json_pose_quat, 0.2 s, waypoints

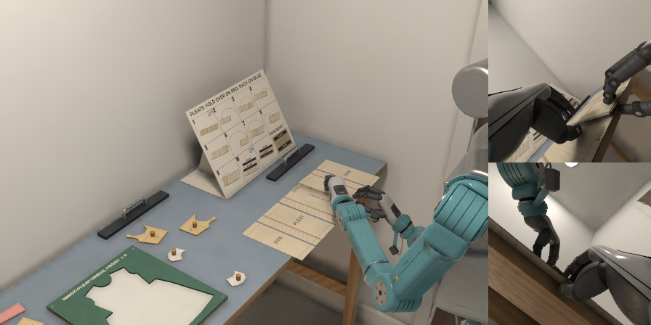R 480 -163 0, 99 10 -9, 9 0 100, 10, tips 15 35 124, 22 60 125, 4 59 125. L 544 -108 27, 52 -48 -70, -51 48 -71, 22, tips 15 -28 124, 21 -66 126, 4 -66 125. Base. Camera -129 1274 1056, 50 -69 -52, -81 -59 0
{"right": {"position": [0.480, -0.163, 0.000], "rotation": [0.451, 0.498, 0.547, 0.500], "gripper": 0.010, "thumb": [0.015, 0.035, 0.124], "index": [0.022, 0.060, 0.125], "middle": [0.004, 0.059, 0.125]}, "left": {"position": [0.544, -0.108, 0.027], "rotation": [0.153, -0.367, 0.847, -0.352], "gripper": 0.022, "thumb": [0.015, -0.028, 0.124], "index": [0.021, -0.066, 0.126], "middle": [0.004, -0.066, 0.125]}, "base": [0.000, 0.000, 0.000]}

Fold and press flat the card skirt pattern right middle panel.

{"right": {"position": [0.481, -0.158, -0.002], "rotation": [0.450, 0.498, 0.549, 0.498], "gripper": 0.009, "thumb": [0.015, 0.038, 0.125], "index": [0.021, 0.061, 0.125], "middle": [0.004, 0.062, 0.126]}, "left": {"position": [0.543, -0.108, 0.015], "rotation": [0.149, -0.369, 0.850, -0.344], "gripper": 0.046, "thumb": [0.019, -0.006, 0.126]}}
